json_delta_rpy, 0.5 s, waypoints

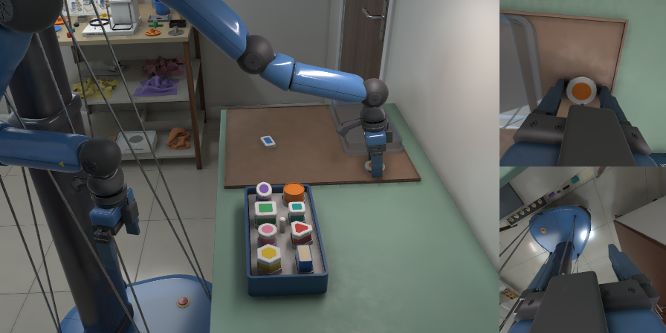R 151 -221 91, 0 0 -100, 0 -100 0, 94. L 666 294 22, 13 2 -99, 14 -99 0, 69. Base. Camera 607 -883 793, -21 80 -56, 97 23 -3

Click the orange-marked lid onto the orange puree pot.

{"left": {"position": {"x": 0.0, "y": 0.3, "z": 0.1}, "rotation": {"roll": -0.3, "pitch": -0.1, "yaw": 0.0}, "grip": 0.47}, "base": {"forward": 0.0, "left": -0.1, "turn_left": 0.0}}
